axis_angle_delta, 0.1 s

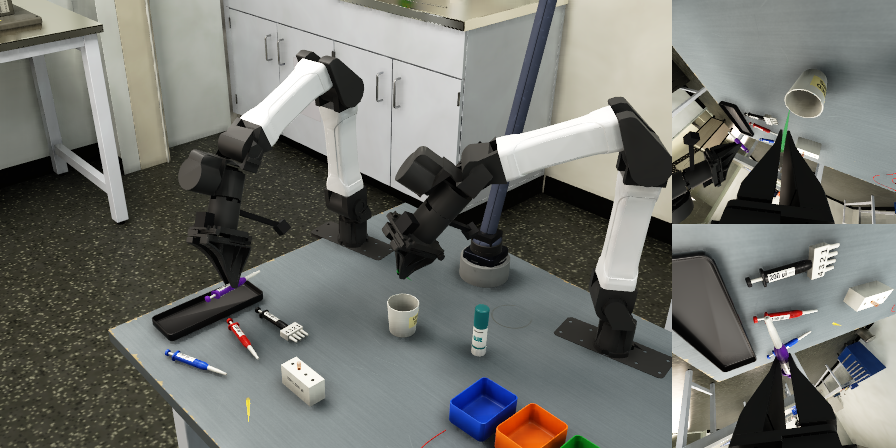R 443 -268 960, 53 25 -81, -1 96 29, 12. L 254 -21 984, 37 -46 -80, 43 85 -29, 6. Camera 1185 632 1713, -66 -58 -49, -65 76 -2

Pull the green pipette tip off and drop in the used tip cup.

right position: -0.1 -2.8 -1.7; rotation: -0.73 0.36 -0.58 8.1; gripper: 0.2
left position: 0.0 1.2 -0.1; rotation: 0.74 -0.66 -0.10 4.2; gripper: 0.0
